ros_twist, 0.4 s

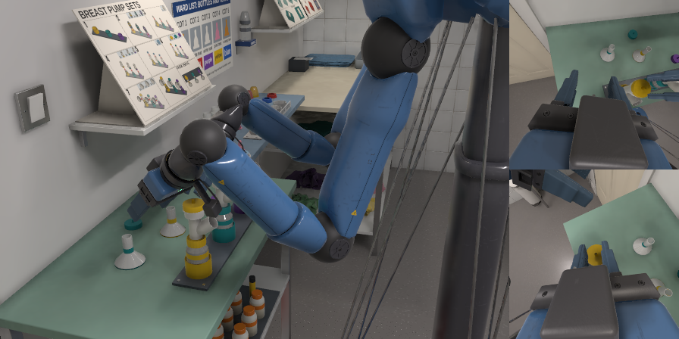R 468 236 1035, 19 72 -67, 97 -26 0, 28. L 502 363 1052, 65 -26 -71, -37 -93 0, 58. Base. Camera 44 1126 1485, 28 -88 -39, -95 -30 -2

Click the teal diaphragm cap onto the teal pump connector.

right_twist: {linear: {x: 0.007, y: -0.201, z: 0.032}, angular: {x: -0.07, y: 0.04, z: -0.27}}
right_gripper: {position: 0.028}
left_twist: {linear: {x: 0.136, y: -0.169, z: -0.050}, angular: {x: 0.07, y: 0.08, z: -0.35}}
left_gripper: {position: 0.026}
cmd_vel: {linear: {x: 0.000, y: 0.000}, angular: {z: 0.000}}
